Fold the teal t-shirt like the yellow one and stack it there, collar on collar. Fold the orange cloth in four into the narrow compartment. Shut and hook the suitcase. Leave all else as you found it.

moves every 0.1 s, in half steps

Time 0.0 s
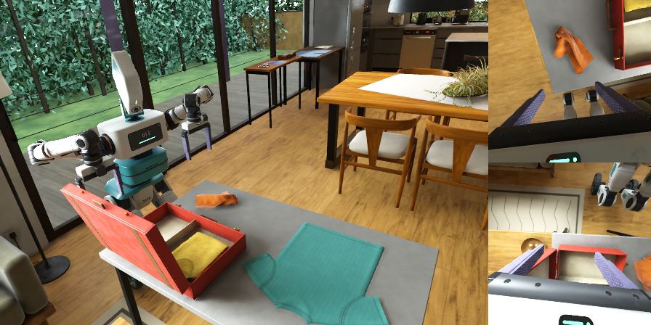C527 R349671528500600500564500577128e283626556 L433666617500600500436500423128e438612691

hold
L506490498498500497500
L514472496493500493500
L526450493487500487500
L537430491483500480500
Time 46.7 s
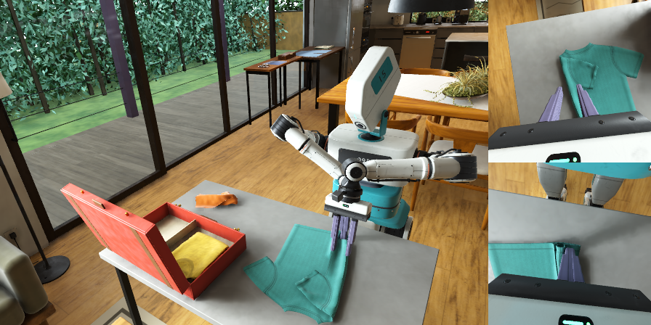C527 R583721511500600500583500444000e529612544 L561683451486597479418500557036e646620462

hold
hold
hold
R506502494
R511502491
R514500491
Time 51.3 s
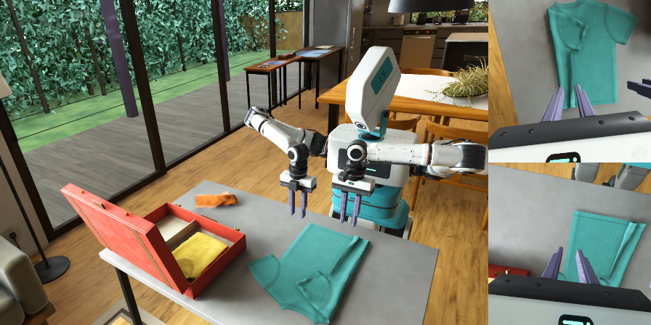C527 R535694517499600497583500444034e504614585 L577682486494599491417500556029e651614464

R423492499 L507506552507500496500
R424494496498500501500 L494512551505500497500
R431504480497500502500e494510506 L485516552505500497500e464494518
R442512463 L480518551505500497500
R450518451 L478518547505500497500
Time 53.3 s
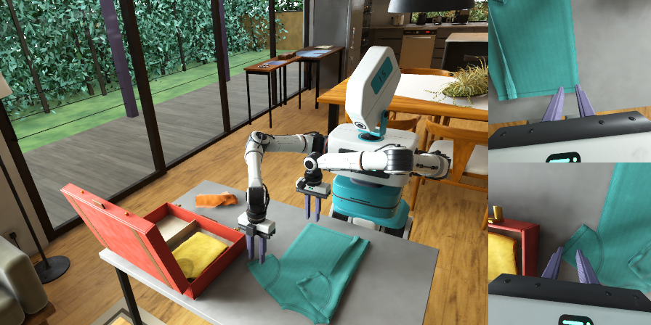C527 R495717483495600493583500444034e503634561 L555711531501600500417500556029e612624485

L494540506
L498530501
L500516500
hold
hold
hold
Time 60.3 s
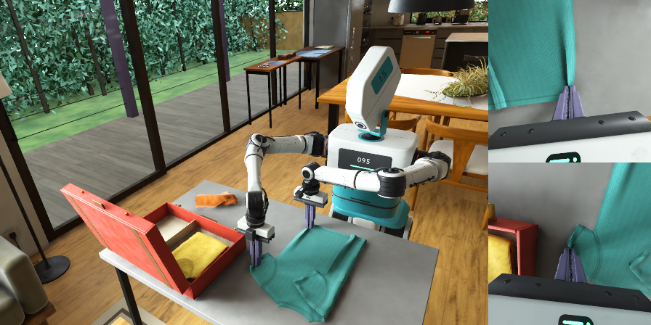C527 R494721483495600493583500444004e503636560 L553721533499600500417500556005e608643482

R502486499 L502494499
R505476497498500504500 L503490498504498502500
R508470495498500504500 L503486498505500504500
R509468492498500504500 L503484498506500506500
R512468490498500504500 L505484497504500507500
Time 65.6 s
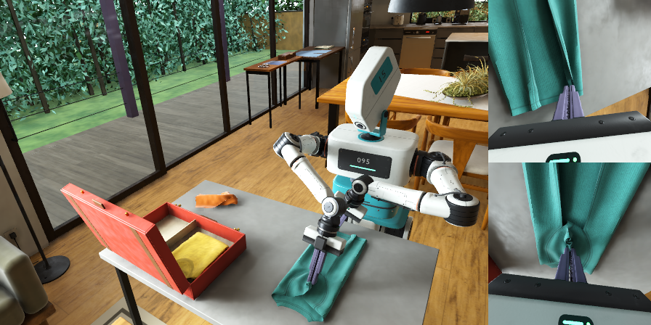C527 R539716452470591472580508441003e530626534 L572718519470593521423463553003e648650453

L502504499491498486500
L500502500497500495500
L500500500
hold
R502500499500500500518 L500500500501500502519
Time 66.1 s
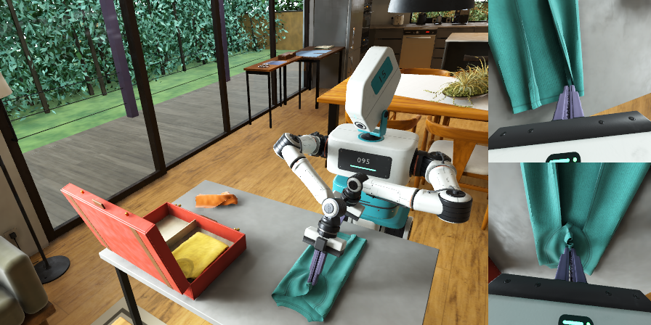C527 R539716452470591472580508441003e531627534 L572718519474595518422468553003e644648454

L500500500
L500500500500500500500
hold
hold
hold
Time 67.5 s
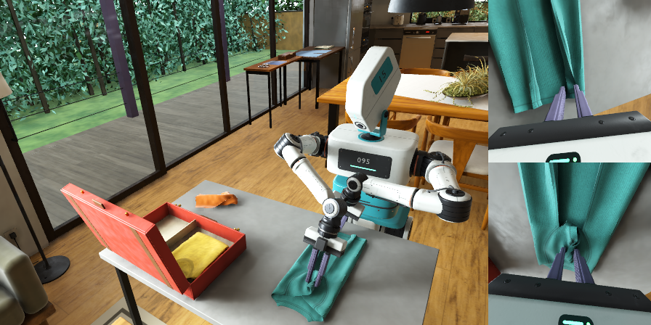C527 R540716451470591472580508441021e531627534 L573718519476596517421471554022e643647455

R515502490 L510502494484500479500
R512500490499498498500 L510500494486500478500
R514500491498500497500 L512500493486500478500
R514500491498500497500 L512500493484500479500
R512500490 L510500494488500484500
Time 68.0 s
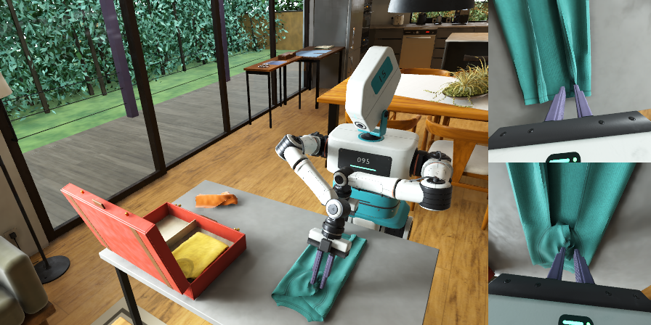C527 R544716449472591470581505441021e532628532 L576719517496600503418495556022e631641462

R512500490499498498500 L509500492
R514502491498498497500 L511502491499500498500
R514500491 L512502493
R514500491499498498500 L510500494
R512500490499498498500 L510500494
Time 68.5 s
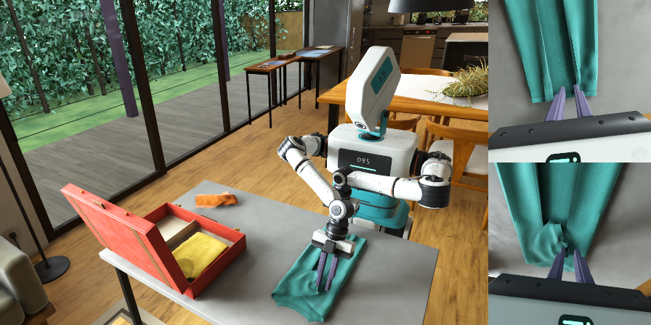C527 R548716447474591469582503443021e534629531 L579719515499600501417499556022e631640461

R512500490 L512500493
R514500491499500498500 L511500491
R514500491498500497500 L509500492
R511498491 L510498494
R507480496497498499500 L509486492
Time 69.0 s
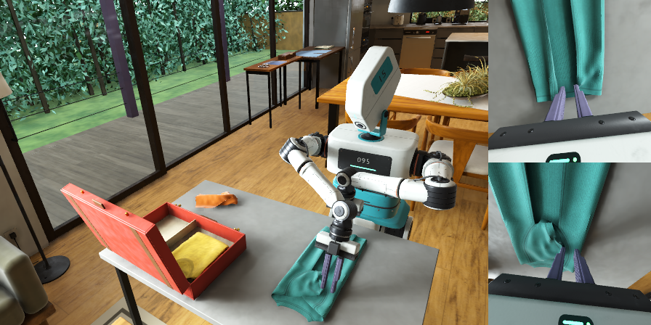C527 R551716444476592468582501443021e536630530 L582719513499600501418499557022e635640460

R504458502499498498500 L506468491
R495438515502500496500 L514450489
R487428527507500496500 L526440481
R477426543507500496500e473456540 L537434469495500503500
R469430560507500496500e465452553 L544434458492500505500
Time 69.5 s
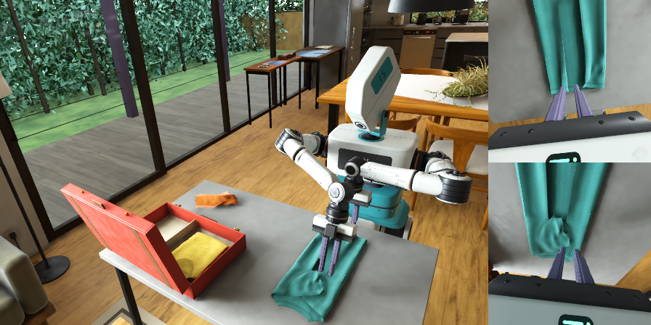C527 R549700450479593470583500444021e531621537 L587705508498600499418499557022e644633457

R464436567508500495500 L548434453489500505500
R463442566508500495500 L547434451487498506500
R463450566508500495500 L542442457490500506500e570470499
R466454566508500495500 L535452462492500505500
R470464557508500495500 L523464469492500503500
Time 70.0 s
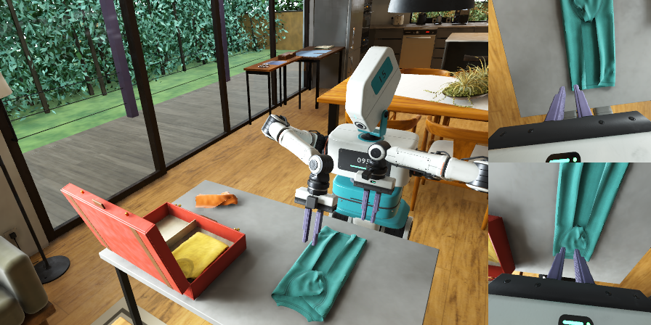C527 R539684468484596476583500444021e520613553 L600688496491599490417499556022e664625456

R472476546 L516476476492500503500
R484488527 L508488486
R496496509503500501500
hold
hold
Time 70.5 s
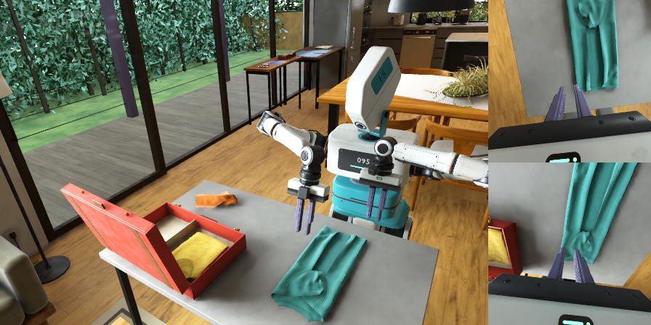C527 R535681474485597479583500444021e516612558 L602685493490599486417499557022e668624456

R502504511501508497514 L500502500501492502514
R506508520501516494500 L501506502504486502500
R509510530501522490500e495492518 L503510501508478502500
R513514536500526488500 L504512502510472501500
R514514541500530488500 L502512503509470504500
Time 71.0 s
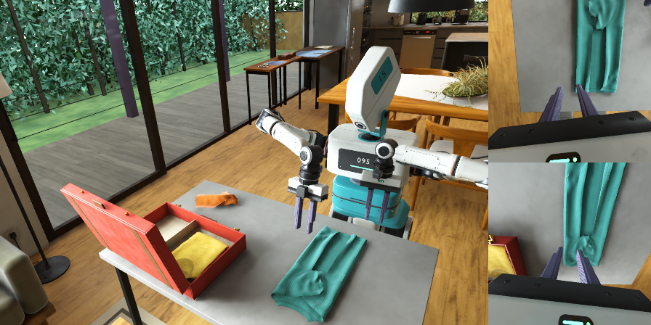C527 R537683481488597481573495432035e515611562 L602687493491599490410496542036e669625455

R515514543501530487500 L502514503509470504500
R515514543501530487500 L504514502509470504500
R515516543501530487500 L504514502511470503500
R517516542503530486500 L504512502510470501500e513502499
R516514540503530486500 L501512502508470502500
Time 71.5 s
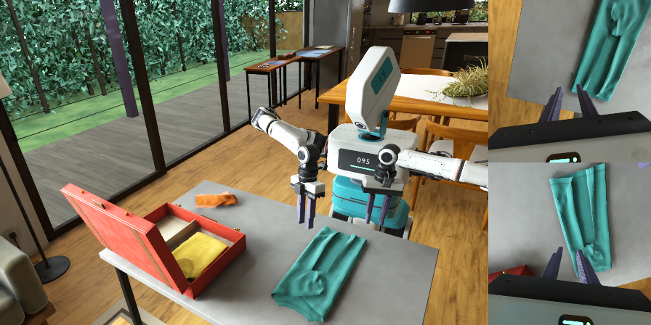C527 R541687493495599485549489413035e511611569 L603690494490599496401491514036e673627455

R516514540501530487500 L501514502509470504500
R514514541501530487500 L502514503509470504500
R514514541501530487500e492496533 L504512502509470504500
R516514540501530487500 L504512502511470503500
R517514542501528487500 L504514502511470503500
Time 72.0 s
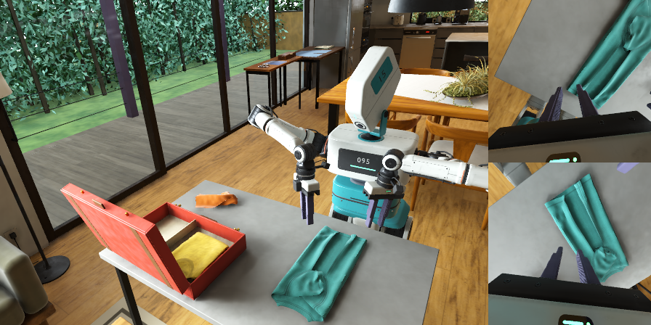C527 R545691504503599486520486403035e508611578 L604694494487599502402488483036e677630454

R514514541501528487500 L501514502508470502500
R516514540501530487500 L501512502508470502500
R516514540503530489500 L504512502509470504500
R516514540503530489500 L503512501509470504500e520504502
R515514538501530487500 L501514502511470503500
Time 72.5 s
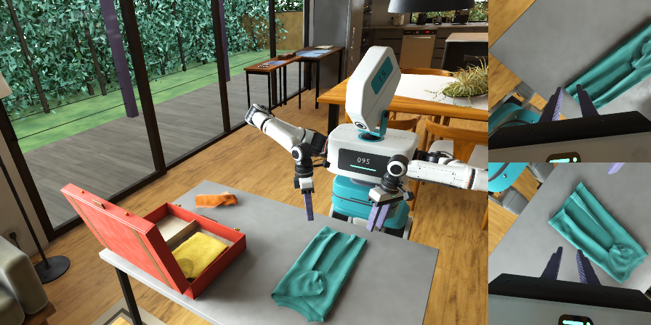C527 R549695515510598485490486401035e505613588 L604698495483598506412488455036e681632454

R520522535501530487500 L497518507510470501500
R527530528505530490500 L492526510509470499500
R538540519506530491500e510488482 L484536515508470497500
R549550510507530493500 L475544520508468497500
R551556506509530492500 L473546521508468497500
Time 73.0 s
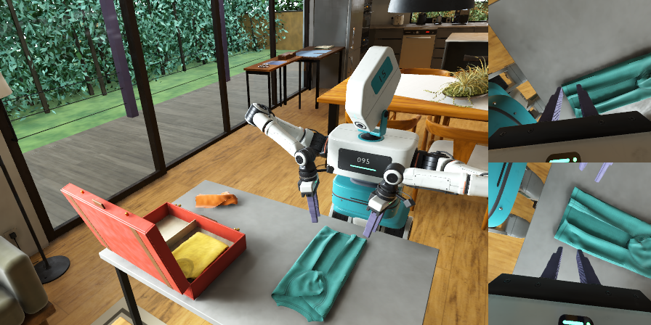C527 R558705522515598486460493408035e505612587 L601706498482598510429494430036e677635453

R549554507509528492500 L475546520507470496500
R541544505506524494500 L478538518507476496500
R529530505504518495500 L485526514506484498500e472506501
R515514502 L493512507503492501500
R504504500 L497502502
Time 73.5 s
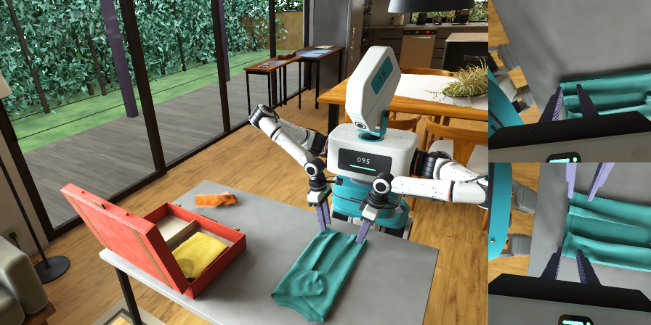C527 R568715523517598488444500417035e509610575 L596715502483598512444500417036e668637452

R500500500500500500500
hold
R499500498 L500502500
R501508497 L500508500
R501516497e495514489 L498516501
R501520497e491520489 L498518501
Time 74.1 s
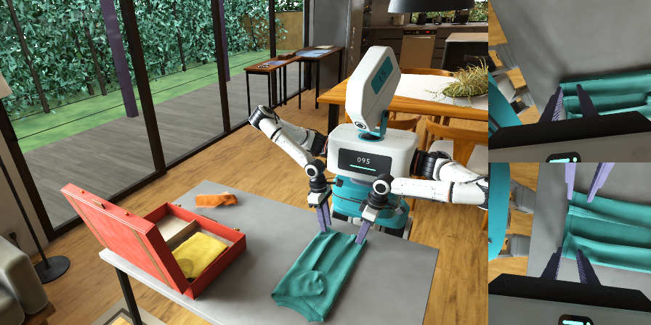C527 R568717523517598489444500417035e509611574 L596717502482598511444500417036e668638451

R500518496e491520489 L498518501
L498510501
hold
R500500500
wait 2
R500502500 L500502500
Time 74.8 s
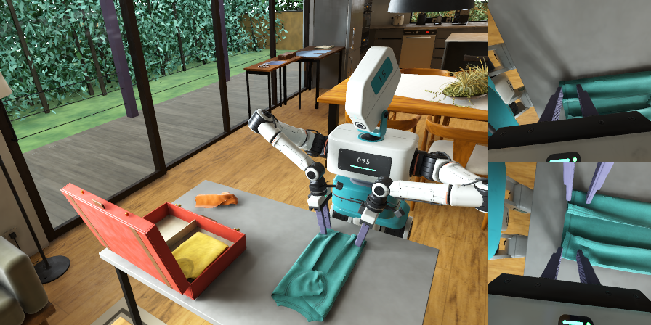C527 R568719522517598488444500417035e508614572 L595719503482598511444500417036e667640451

hold
R500502500 L500502500
R500504500 L500504500
L498504501
L498504501
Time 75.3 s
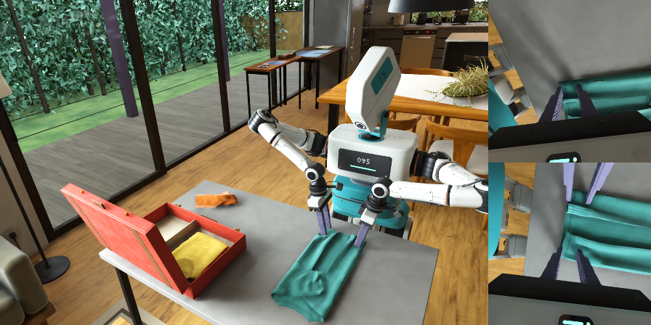C527 R568720522517598488444500417035e508614572 L595720503482598512444500417036e667640451

L500506500
R502502499 L500506500
R502504499
L500504500501500497500
hold
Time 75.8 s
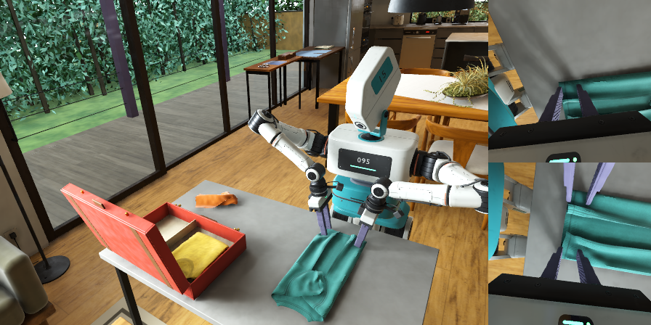C527 R568720522517598488444500417035e508614571 L595720503483598512444500417036e666640451

hold
hold
R500504500
L498506501
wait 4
R500504500
hold
L500506500
hold
hold
R500504500500500500497 L500506500500500500497
hold
hold
R500504500500500500496 L500506500500502500508
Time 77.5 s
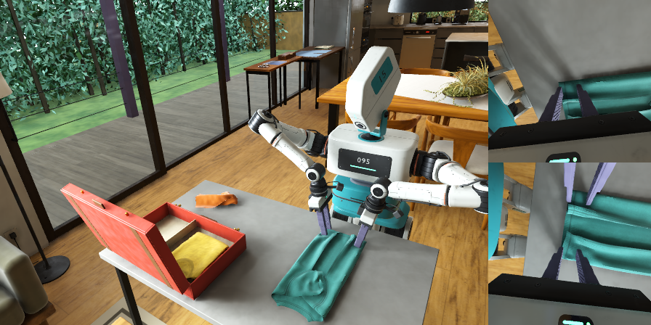C527 R568720522517598488444500417032e508614571 L595720503483598511444500417036e666640451

R500504500500500500497
L500506500500500500497
R498504501500500500497
hold
R500504500502500499497 L500506500500500500508
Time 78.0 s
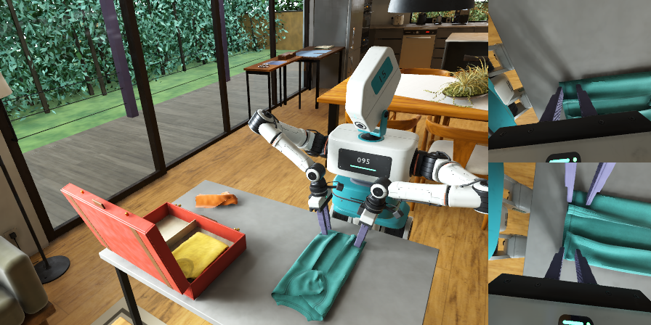C527 R568720522517598488444500417027e508614571 L595720503483598511444500417034e666640451

hold
R497504499500500500497 L501506502500500500497
hold
R500504500500500500497
hold
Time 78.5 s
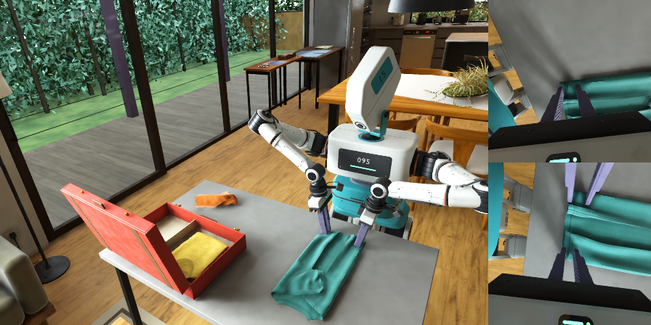C527 R568720522517598488444500417019e508614571 L595720503483598511444500417029e666640451

R500504500500500500497
L500508500500500500497
R498504501500500500497
L500506500502500499497
R500504500500500500497
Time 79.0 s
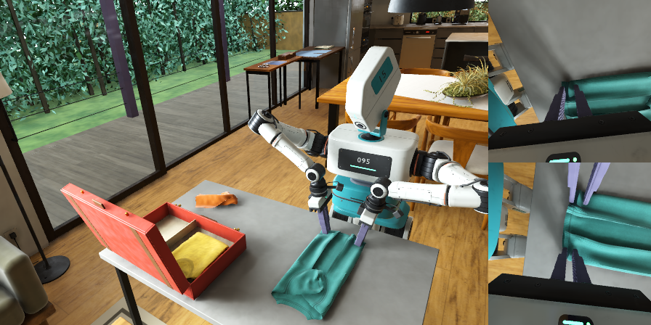C527 R568720522517598488444500417013e508614571 L595720503483598511444500417023e666640451

L500508500500500500497
R500502500500500500497
L503506501500502500497
R500504500500500500497
L501508502500500500497
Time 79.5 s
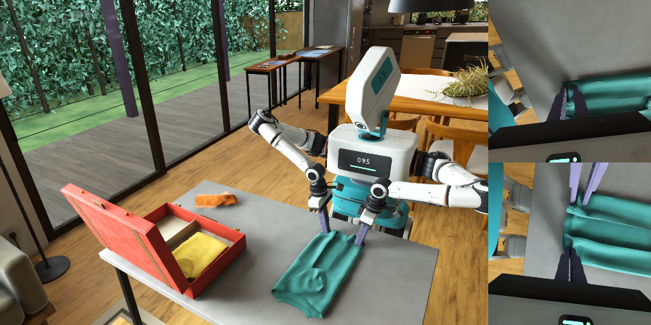C527 R568720522517598488444500417004e508614571 L595720503483598511444500417018e666640451

hold
L503506501502500499497
hold
R498504501502500499508 L500508500500500500497
hold
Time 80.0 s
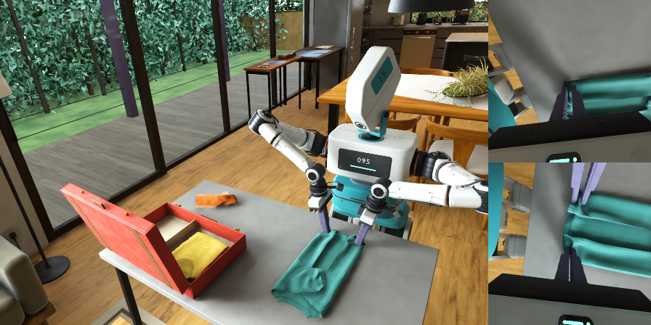C527 R568720522517598488444500417004e508614571 L595720503483598512444500417011e666640451

hold
R500504500 L502506499
hold
L500506500500500500497
hold
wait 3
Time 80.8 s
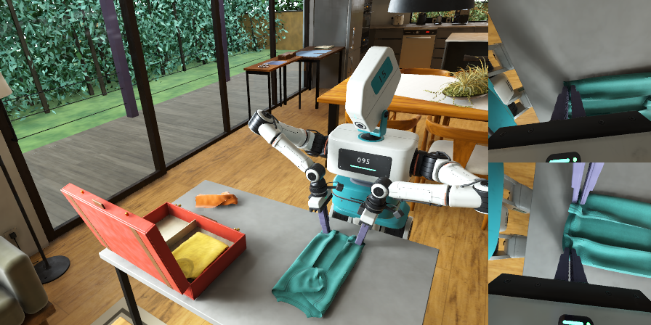C527 R568720522517598488444500417005e508614571 L595720503483598511444500417008e666640451

L502504499
hold
L500506500
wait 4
R498498501500500500504 L502500499502500499497
R498488501 L502492499
R500478500 L500482500
R500470500 L500470500
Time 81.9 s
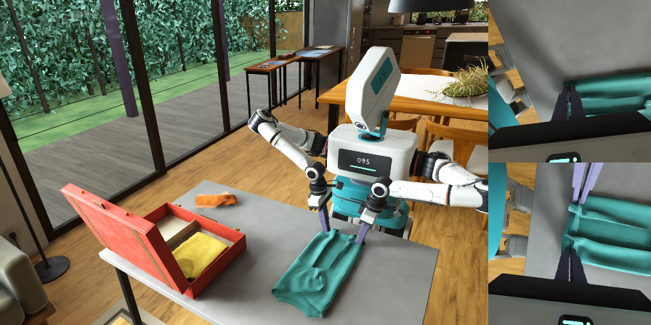C527 R568718522517598488444500417004e508614573 L595718503483598512444500417007e667640451

R500464500 L500462500
R500458500 L500458500
R500454500 L500454500
R500452500 L500452500
R500454500e503484524 L499454498
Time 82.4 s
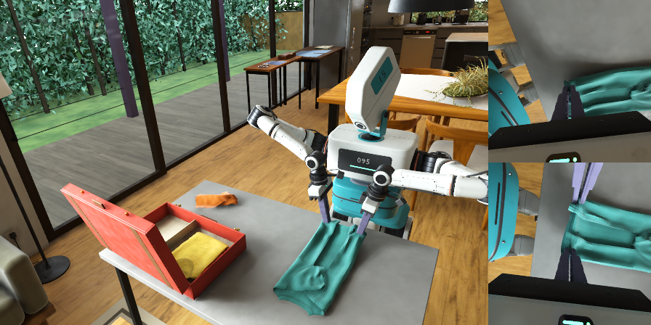C527 R568706522517598488444500417004e507611579 L595706503483598512444500417007e669634453

R499456498e504484521 L498456497
R499460498 L498460497
R499468498 L499468498
R499482498 L499482498
hold
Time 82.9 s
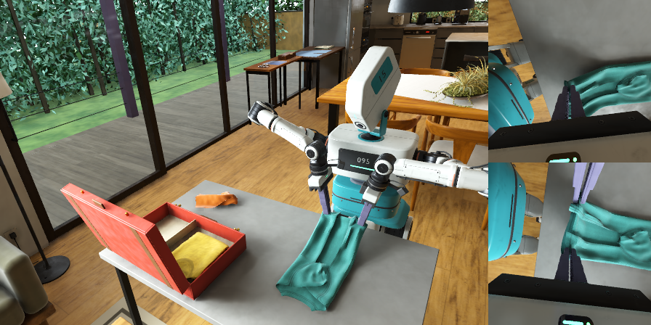C527 R568696522517598488444500417004e508609583 L595696502483598512444500417007e670630454

hold
hold
hold
hold
R501502502
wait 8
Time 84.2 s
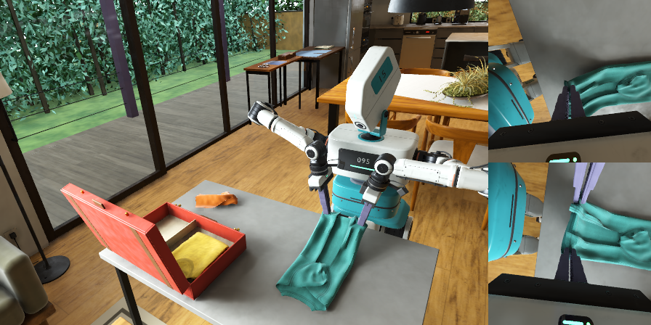C527 R568696522517598488444500417004e508609583 L595697502483598512444500417007e670630454

R498484497 L498482501
R497466495 L496464498499502498500
R496458493 L494456494e498476508
R492456491 L494456490500500500500e504476510
R489458486 L491458486
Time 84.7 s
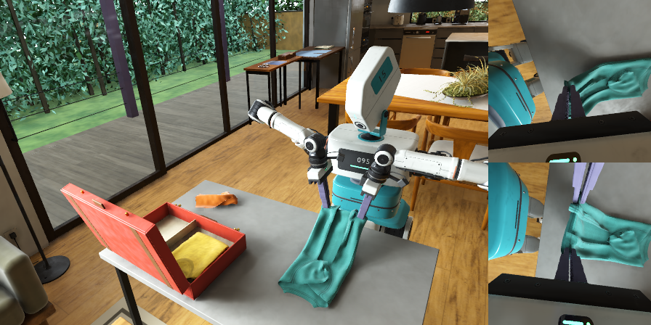C527 R566687520517598488444500417004e509607585 L594686500483598512443500418007e670626455

R487460482 L487460482
R483464477 L483464477
R481468474e503494498 L480468475
R476474470e506494494 L476472470
R471478466 L473478465
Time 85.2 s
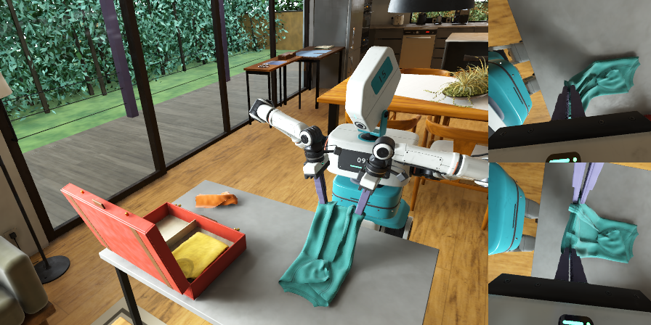C527 R561677513517598489444500417004e510606585 L588677493483598512443501418007e668623456

R468484461 L468484461
R468490456 L466492457
R467498455 L465498456
R465502456 L467504455
R465508456 L465510456
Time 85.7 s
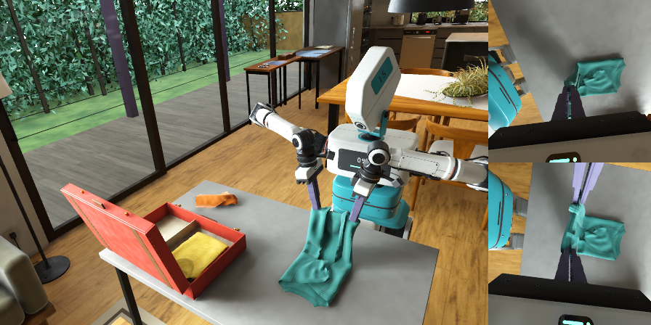C527 R552676501518598489444501417004e510609578 L579676481484598512443501418007e662625456

R465514456e501508476 L465514456
R465520456e502508473 L465520456
R468524456e499514472 L467524455
R469528458e499518472 L469526458
R472528463e498518475 L470530464
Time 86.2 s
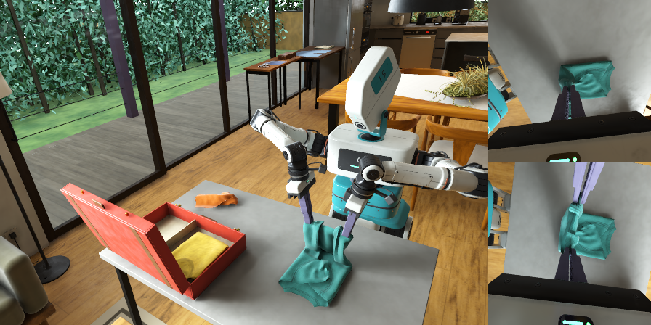C527 R543682489518598489444501417004e510612569 L570682469484598512443501418007e656629455

R475528468e498516478 L474530469
R479528473 L480528475
R483526477 L483524477
R486522481 L487522482
R491514489 L492512491
